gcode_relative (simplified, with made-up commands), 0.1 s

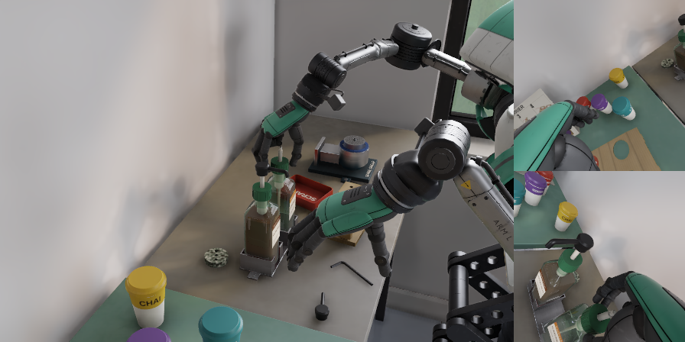R 562 33 197, 0 -1 -100, 84 54 -1, 43, tips 15 18 124, 24 76 125, 7 76 125, -10 39 64, -22 40 58. L 362 473 317, 0 0 -100, -100 0 0, 96, tips 15 12 123, 21 -106 124, 4 -106 125, -13 -107 122, -28 -104 102. Base. Camera 294 1093 818, 25 -83 -51, -96 -29 0

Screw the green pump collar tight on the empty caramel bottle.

T1 G91 G1 X0.0 Y0.0 Z0.0 A0.1 B-0.1 C10.8 S43.0
